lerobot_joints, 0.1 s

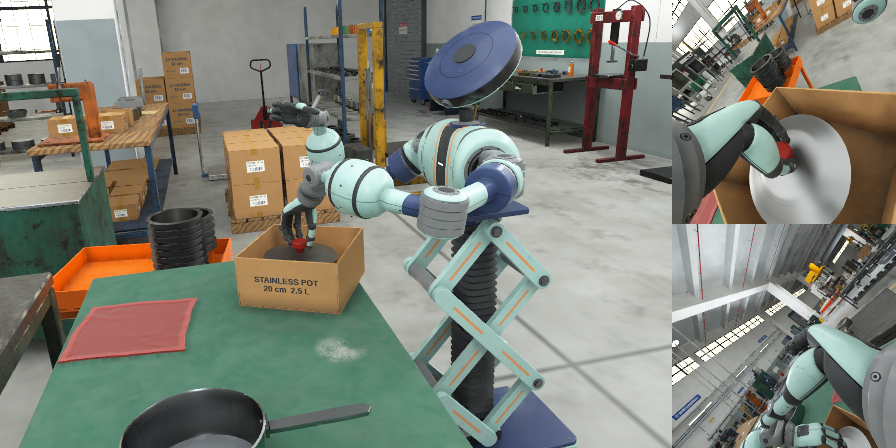R joints 49 27 -3 121 -105 56 -97, 506 -117 438, -2 99 11, 98 -1 19, 96, tips 15 -12 123, 21 106 124, 4 106 125, -13 107 122. L joints 91 47 -82 103 97 -61 -7, 544 112 132, 0 -1 -100, -45 89 -1, 28, tips 15 -26 124, 21 -65 125, 4 -72 126, -13 -67 121. Torso joints 337. Camera 751 1462 621, -20 -93 -31, -97 23 -5
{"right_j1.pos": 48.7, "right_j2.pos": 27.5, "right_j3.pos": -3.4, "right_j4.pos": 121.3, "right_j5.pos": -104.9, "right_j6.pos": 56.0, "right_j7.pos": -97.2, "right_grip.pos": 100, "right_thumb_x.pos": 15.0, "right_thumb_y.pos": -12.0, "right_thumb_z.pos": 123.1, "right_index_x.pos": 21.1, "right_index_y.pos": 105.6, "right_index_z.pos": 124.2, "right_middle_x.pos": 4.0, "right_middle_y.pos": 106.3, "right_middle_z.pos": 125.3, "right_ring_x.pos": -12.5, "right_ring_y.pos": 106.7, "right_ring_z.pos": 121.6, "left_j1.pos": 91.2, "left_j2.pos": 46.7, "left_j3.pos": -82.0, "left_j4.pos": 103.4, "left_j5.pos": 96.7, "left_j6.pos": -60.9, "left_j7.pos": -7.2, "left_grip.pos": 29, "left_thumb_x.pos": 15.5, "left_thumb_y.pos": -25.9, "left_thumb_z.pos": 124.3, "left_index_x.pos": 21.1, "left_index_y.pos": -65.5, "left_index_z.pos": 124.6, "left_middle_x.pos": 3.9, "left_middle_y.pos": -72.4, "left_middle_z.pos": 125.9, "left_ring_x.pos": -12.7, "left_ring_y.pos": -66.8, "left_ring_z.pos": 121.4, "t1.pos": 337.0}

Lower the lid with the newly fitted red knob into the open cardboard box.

{"right_j1.pos": 48.9, "right_j2.pos": 27.5, "right_j3.pos": -3.4, "right_j4.pos": 121.2, "right_j5.pos": -104.9, "right_j6.pos": 56.1, "right_j7.pos": -97.1, "right_grip.pos": 100, "right_thumb_x.pos": 14.9, "right_thumb_y.pos": -12.0, "right_thumb_z.pos": 123.1, "right_index_x.pos": 21.1, "right_index_y.pos": 105.6, "right_index_z.pos": 124.3, "right_middle_x.pos": 3.9, "right_middle_y.pos": 106.3, "right_middle_z.pos": 125.3, "right_ring_x.pos": -12.6, "right_ring_y.pos": 106.7, "right_ring_z.pos": 121.6, "left_j1.pos": 88.2, "left_j2.pos": 47.2, "left_j3.pos": -85.3, "left_j4.pos": 104.3, "left_j5.pos": 93.5, "left_j6.pos": -56.0, "left_j7.pos": -7.6, "left_grip.pos": 14, "left_thumb_x.pos": 14.5, "left_thumb_y.pos": -43.9, "left_thumb_z.pos": 119.3, "left_index_x.pos": 20.6, "left_index_y.pos": -60.7, "left_index_z.pos": 123.3, "left_middle_x.pos": 4.5, "left_middle_y.pos": -61.3, "left_middle_z.pos": 122.6, "left_ring_x.pos": -12.4, "left_ring_y.pos": -64.5, "left_ring_z.pos": 120.7, "t1.pos": 335.7}
